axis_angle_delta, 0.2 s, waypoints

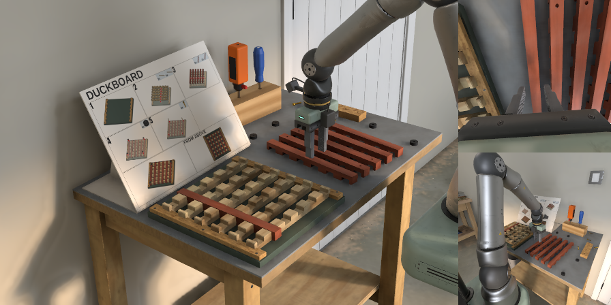R 432 76 51, 0 0 -100, -11 -99 0, 36. Base. Camera -463 1446 897, 58 -67 -46, -77 -64 -4

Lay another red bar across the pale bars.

position: 1.9 -0.3 -3.0; rotation: -0.19 -0.15 0.97 0.3
base: 0.0 -0.1 0.0
